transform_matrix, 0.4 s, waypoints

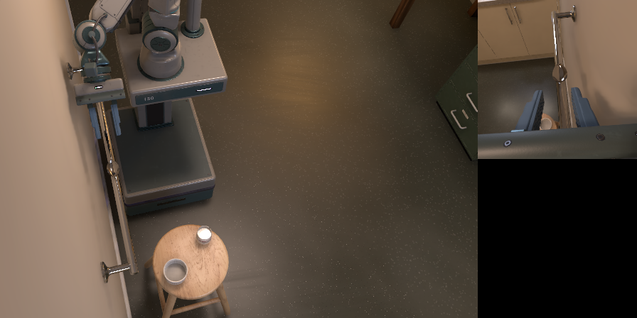R 521 -227 1239, 82 0 -57, -1 -100 -1, 36. Camera 1158 -227 2233, -43 25 -87, 29 95 13
matrix: 0.574 -0.014 0.819 0.521 -0.019 -1.000 -0.004 -0.227 0.819 -0.013 -0.574 1.239; gripper: 0.036

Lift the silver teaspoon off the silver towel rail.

matrix: 0.572 0.003 0.820 0.523 -0.002 -1.000 0.005 -0.232 0.820 -0.005 -0.572 1.238
